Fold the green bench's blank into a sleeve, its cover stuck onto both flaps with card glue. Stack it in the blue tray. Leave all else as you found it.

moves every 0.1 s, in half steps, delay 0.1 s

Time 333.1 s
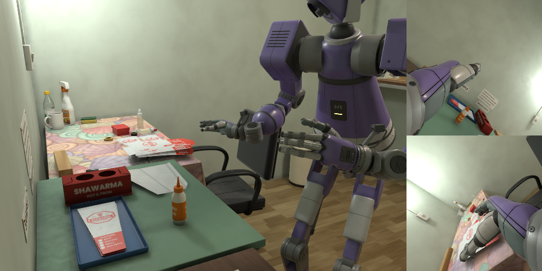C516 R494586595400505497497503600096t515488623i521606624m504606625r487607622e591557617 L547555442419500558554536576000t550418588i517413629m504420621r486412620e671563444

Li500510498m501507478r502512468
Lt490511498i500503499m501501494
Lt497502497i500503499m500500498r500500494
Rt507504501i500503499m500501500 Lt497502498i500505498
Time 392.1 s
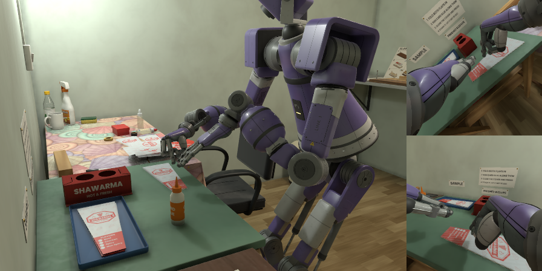C516 R469598524502577436416466457000t521544580i517547624m506543574r490540567e542579615 L500595512503600501596497526028t556396574i527357597m504349605r482355597e567585471

Lm500498497
hold
Lt503502502i499501502m500500499
Lt519519512i496509510m499520516r500509508
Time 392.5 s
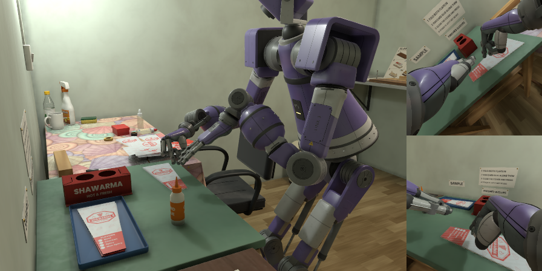C516 R469598524502577436416466457000t521544580i517547624m506543574r490540567e542579615 L500595512504600501596496526029t556396574i527357597m504347603r482355597e566585472

Lt521547530i491521519m499569521r502545523
Lt499576544i490531522m501601490r506589507
Lt456590540i492529517m502582458r507592463
Lt442571522m503540451r505558451
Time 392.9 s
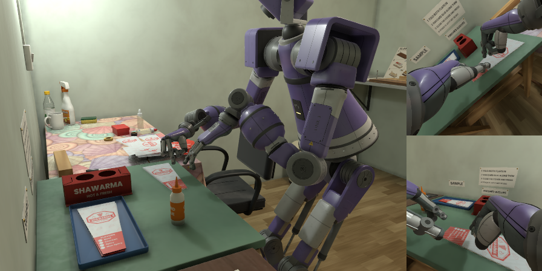C516 R469598524502577436416466457000t521544580i517547624m506543574r490540567e542579615 L500595512504600501596496526027t576438602i519376615m503417624r485403620e566585472

Lt458540505i499508503
Lt482520497
Lt491508497m500500497r500500494
Lm500500499r500499495
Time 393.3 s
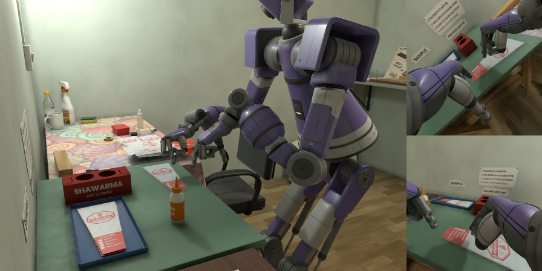C516 R469598524502577436416466457000t521544580i517547624m506543574r490540567e542579615 L500595512504600501596496526067t521508625i515395624m506457575r490461571e566585472

hold
hold
R490496514499502498500 L489502495500498500500t500491502i500512502
R478492529496506498500 L477502491500496500500t500485502i500517499
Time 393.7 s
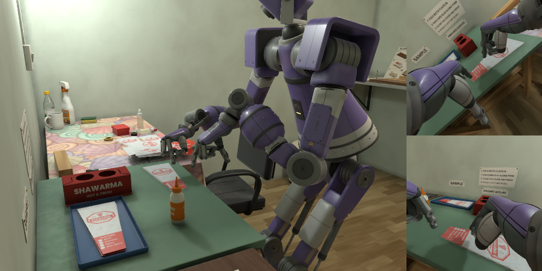C516 R469598524502577436416466457000t521544580i517547624m506543574r490540567e542579615 L500595512504600501596496526071t515512623i515395623m506456574r490460566e566585472

R466486547493510497500 L467504486499492503500i500516495
R461486557492512496500 L461504485499492503500i500507496
R455482569491516494500 L453506481499490503500i500504495e474490498
R451480574491516494500 L447506478498488501500t500500497e470488498
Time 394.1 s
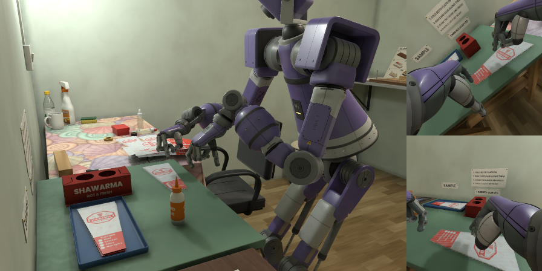C516 R463595532500574433413466463000t521544580i517547624m506543574r490540567e541576620 L494595509503600501595497531046t515496626i515413621m506456574r490460566e564585472

R449480575491516494500 L443508476499488503500t500497496e469490501
R446480575491518494500 L441512477499490503500t500496494i500500499e472492502
R449480575491518494500 L445516479499488503500t500495497i500501500e476492504
R449478575492516496500 L452520479499488503500t500493502i500508499m500500498r500500498
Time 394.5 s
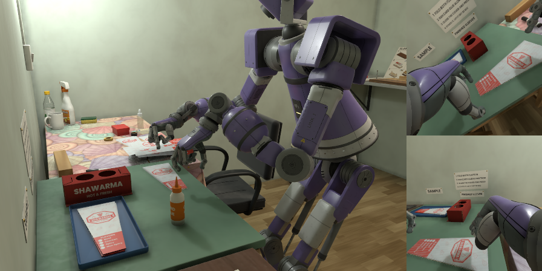C516 R452591548495570428408468476000t521544580i517547624m506543574r490540567e540571627 L482597505502600500592498538042t515493622i515416618m506456574r490460566e557582472

R455482566492514496500e495488511 L466526485499492503500t500500498i500500499m500500499r500500499
R460484556492514496500 L479530490499494503500t500498499i500501500
R470488542495510496500 L491528497t500494497i500504500m500500498r500500499
R478492532496508498500 L497524499t500501497i500497500m500500501r500500501
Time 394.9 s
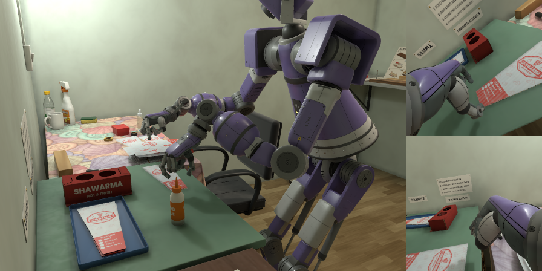C516 R443587562489565425405471488000t521544580i517547624m506543574r490540567e539568630 L474602501500600500590500544037t516490620i515418617m506456573r490460565e555581473

R488496518 L500514500t500504497
Lt500505498
hold
R500500500
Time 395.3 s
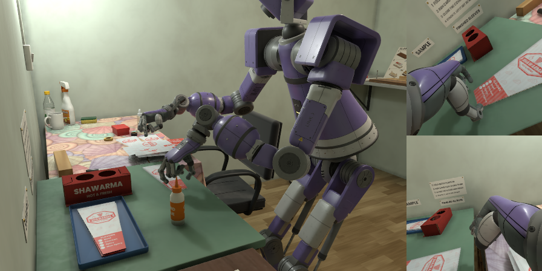C516 R439585566487564424404471492000t521544580i517547624m506543574r490540567e538567630 L474606501500600500589500545040t516491617i515416617m506456574r490460566e556582473

hold
hold
hold
L502500499
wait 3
L500510500
L501520502
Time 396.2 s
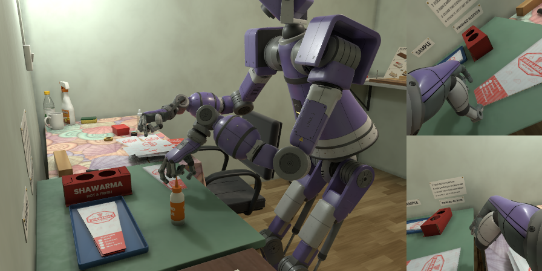C516 R439585566487564424404471492000t521544580i517547624m506543574r490540567e538567630 L474606501500600500589500545040t516491617i515415617m506456574r490460566e556582473

L501528502
L500530500500502500500
L500526500
L500518500
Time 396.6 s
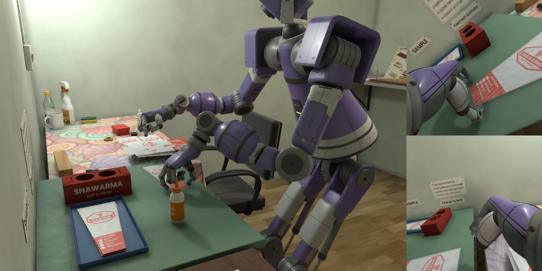C516 R439585566487564424404471492000t521544580i517547624m506543574r490540567e538567630 L474611501500600500590500544040t516491617i515415617m506456574r490460566e558583473

L500514500
hold
hold
L502514499t501495493i500505493
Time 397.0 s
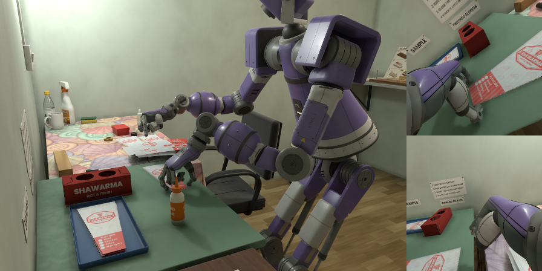C516 R440585566487564424405471492000t521544580i517547624m506543574r490540567e538567630 L474612501500600500590500544040t515491616i515415617m506456574r490460566e558583473

L502516499
L499516498t501495493i500505493
L499508498t501495496i501504496
L500504500500500500500i501505498
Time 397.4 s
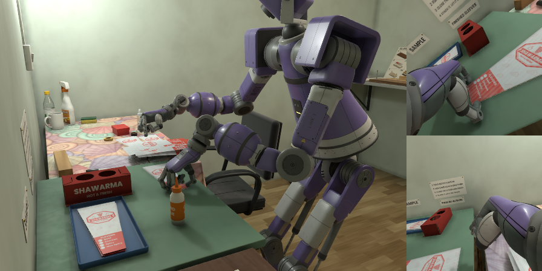C516 R439586566487564424404471492000t521544580i517547624m506543574r490540567e538567630 L474614501500600500590500544032t515486608i516421609m506456574r490460566e559583473

L500502500t500498499i500500501
Lt500498500i500502500m500500499r500500499
Lt500496500i501504500m500500497r500500497
hold
Lm500500497r500500497
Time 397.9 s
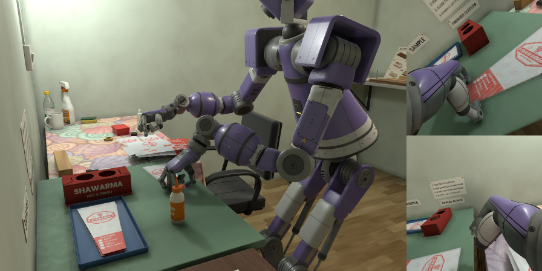C516 R439585566487564424405471492000t521544580i517547624m506543574r490540567e538567630 L474614501500600500590500544030t516484608i516422608m506456572r490460564e559583473

Lm500500497r500500497
hold
Lm500500497r500500497
hold
Lm500500497r500499498
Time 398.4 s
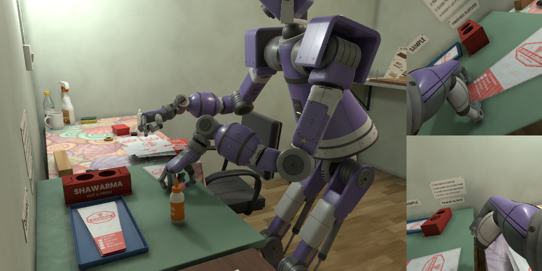C516 R439585566487564424405471492000t521544580i517547624m506543574r490540567e538567630 L474614501500600500590500544030t516484608i516422608m506456568r490460560e559583473

L500500500
L500494500
L500488500i500503499m500499498r500499499
L500480500
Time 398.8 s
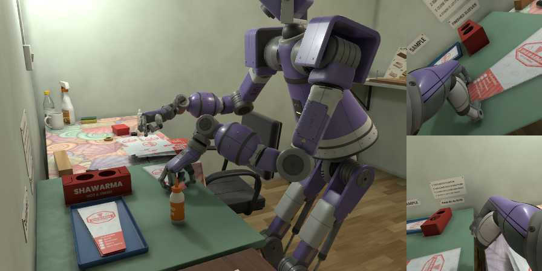C516 R439586566487564424404471492000t521544580i517547624m506543574r490540567e538567630 L474613501500600500590500544029t516484608i516422609m506456566r490459558e559583473

L500470500504500502500
L500456500507500503500
L501440497509500503500e485492481
L498428494512500507500t500497499e473480460
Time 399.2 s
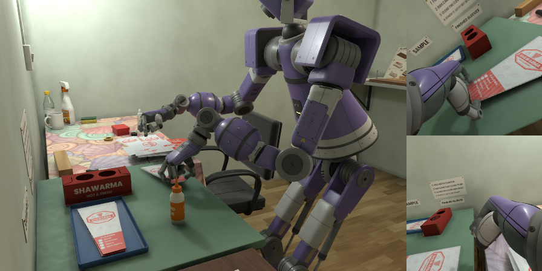C516 R439585566487564424405471492000t521544580i517547624m506543574r490540567e538567630 L474605501499600503590500544029t516483608i516423608m506455564r490458558e558583473

L494432477511500505500e473474446
R500500500 L487440458509500503500e480476453
L479464440507500503500e492482460
L474488429e501484458
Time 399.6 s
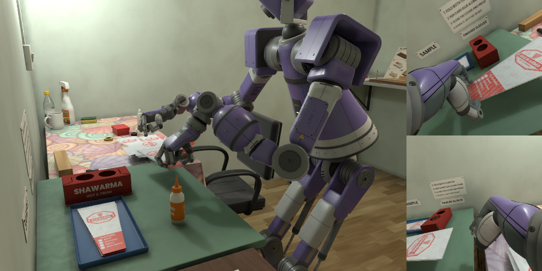C516 R439585566487564424405471492000t521544580i517547624m506543574r490540567e538567630 L472592496495599511590500544029t516483608i516423608m506455564r490458558e553578464

L473500420e504484459
L471500418
L473500420
L471500421
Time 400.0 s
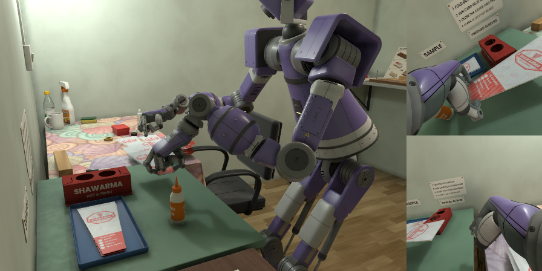C516 R439586566487564424404471492000t521544580i517547624m506543574r490540567e538567630 L466592479495599511590499544029t516483608i516423608m506455564r490458558e553575456

L471500421
L473500420
L474500421
L474500421
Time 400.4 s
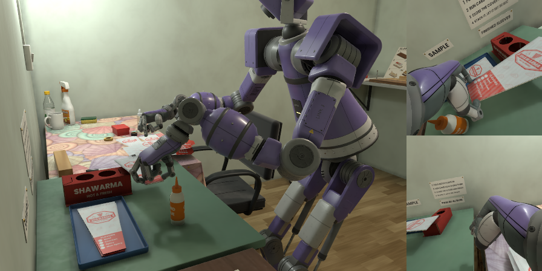C516 R439586566487564424404471492000t521544580i517547624m506543574r490540567e538567630 L460591463495599511590499544029t516483608i516423608m506455564r490458558e552571449

L471500421
L472500422
L472500422498502501500
L472500422
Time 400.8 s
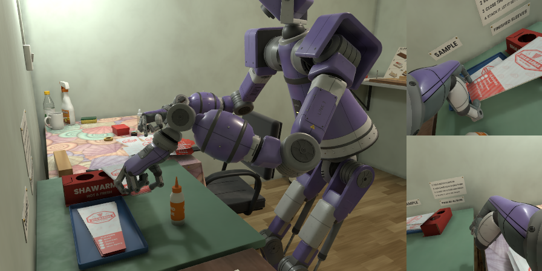C516 R439586566487564424404471492000t521544580i517547624m506543574r490540567e538567630 L454591446495599511590499544029t516483608i516423608m506455564r490458558e550566445

L472500422
L471500421
L472502422
L474506426
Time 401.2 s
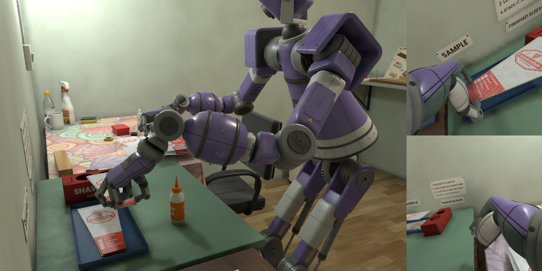C516 R439586566487564424404471492000t521544580i517547624m506543574r490540567e538567630 L447592430495599511590499543029t516483608i516423608m506455564r490458558e546560441

L478526438
L484548455
L492556477
L497548492
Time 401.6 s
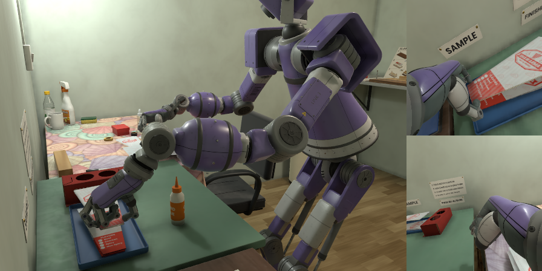C516 R439586566487564424404471492000t521544580i517547624m506543574r490540567e538567630 L443598418495599511590499543029t516483608i516423608m506455564r490458558e540555441

L500528500
hold
hold
L502512499
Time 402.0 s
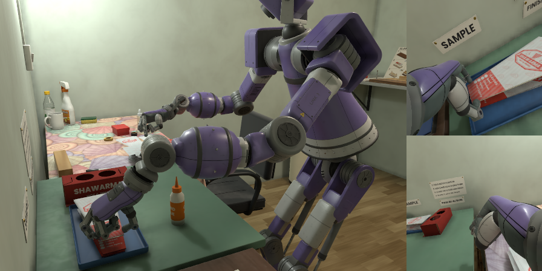C516 R439586566487564424404471492000t521544580i517547624m506543574r490540567e538567631 L443603418495599511590500543029t516483608i516423608m506455564r490458558e540555442

L503522501500502500500
L504530502503502501500
L503528501503502501500
L503524501501502502500
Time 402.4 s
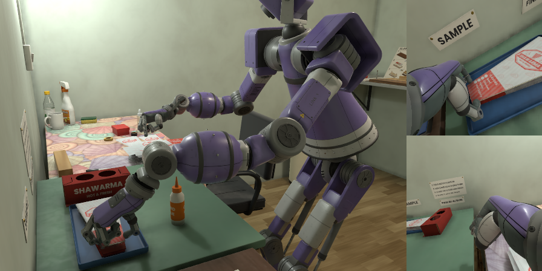C516 R439586566487564424404471492000t521544580i517547624m506543574r490540567e538567630 L444608418495599512591500542029t516483608i516423608m506455564r490458558e540556443

L502518499
hold
L500504500
hold
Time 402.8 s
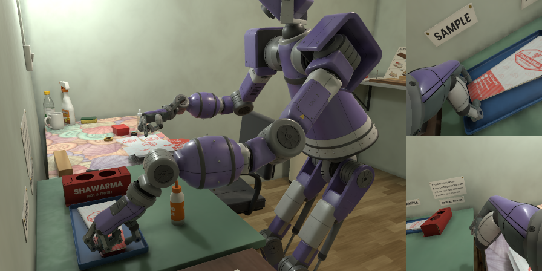C516 R439586566487564424404471492000t521544580i517547624m506543574r490540567e538567630 L444611418494599512591500541029t516483608i516423608m506455564r490458558e540557444

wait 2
Lt500499501i500501501m500501502r500500501
Lt500502503i500497505m500501507r500501505
Lt499506506i499495506m500501509
Li499494506r500501506
Li499496504m500500504r500501504
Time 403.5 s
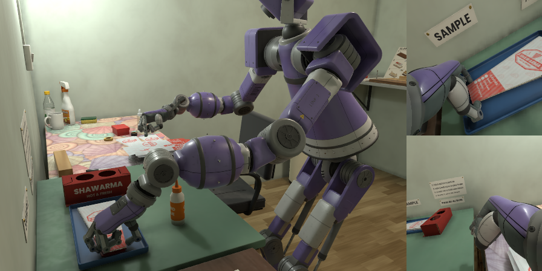C516 R440586566487564424404471492000t521544580i517547624m506543574r490540567e538567630 L444611418494599512591500541034t515487612i515418613m506457572r490459562e540557444

Lt499501501i500499501r500501503
Lt499501501
L500498500
L500486500t500501501
L502470499t501501500
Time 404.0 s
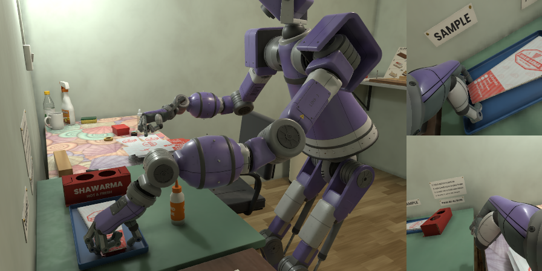C516 R439586566487564424404471492000t521544580i517547624m506543574r490540567e538567630 L444611418494599512591500541037t514489614i515417615m506457574r490460566e540557444

L507450500501500502500
L514438503501498504500
L524444508498494516500e557522474
L536454510497490528500
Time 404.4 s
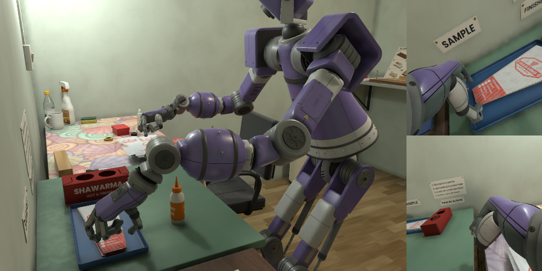C516 R439586566487564424405471492000t521544580i517547624m506543574r490540567e538567630 L445602418493599512591502542038t515490614i515417615m506457574r490460566e543557441

L542464513498488533500
L545464513499488534500
L546466515499488534500
L549466515497488536500
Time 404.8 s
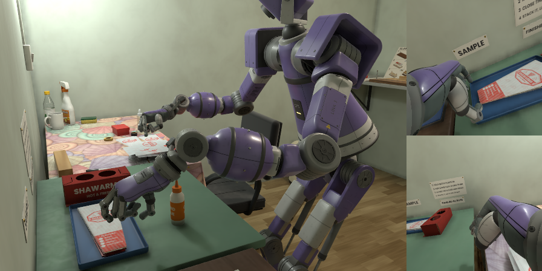C516 R440585566487564424405471492000t521544580i517547624m506543574r490540567e538567631 L452593420471595509585521549038t515490614i515417615m506457574r490460566e560566437

L549468515496488534500
L546470515498488533500
L542472513498488530500
L538474510497488528500
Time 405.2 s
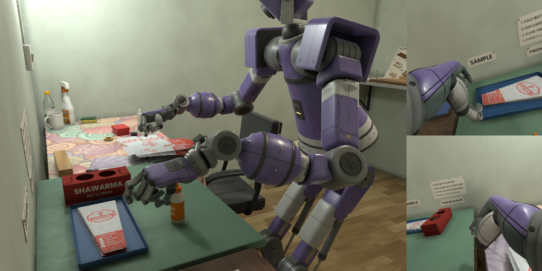C516 R440586566487564424405471492000t521544580i517547624m506543574r490540567e538567631 L462585423448585504572542555038t515490614i515417615m506457574r490460566e577574442

L530480509498492523500
L522488507498494516500
L512494504498496508500
hold
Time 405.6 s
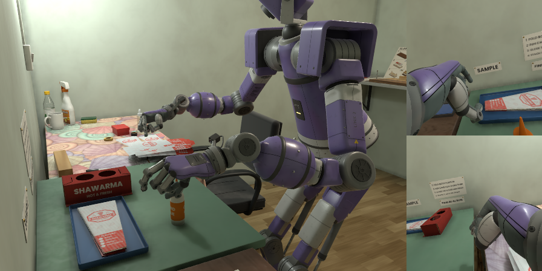C516 R440586566487564424405471492000t521544580i517547624m506543574r490540567e538567631 L468580425434575499561554559038t515490614i515417615m506457574r490460566e586579450

hold
hold
hold
hold
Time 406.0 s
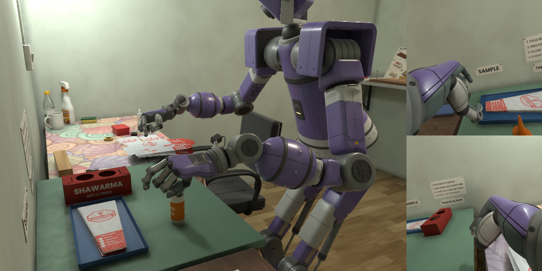C516 R439586566487564424404471492000t521544580i517547624m506543574r490540567e538567631 L468580425433575498559555559038t515490614i515417615m506457574r490460566e586580451

hold
hold
hold
hold
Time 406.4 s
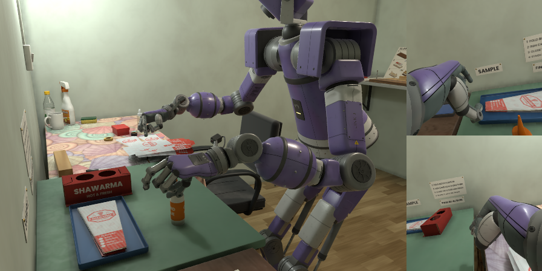C516 R439586566487564424404471492000t521544580i517547624m506543574r490540567e538567631 L468580425433575498559555559038t515490614i515417615m506457574r490460566e586580451

hold
hold
hold
hold
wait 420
done
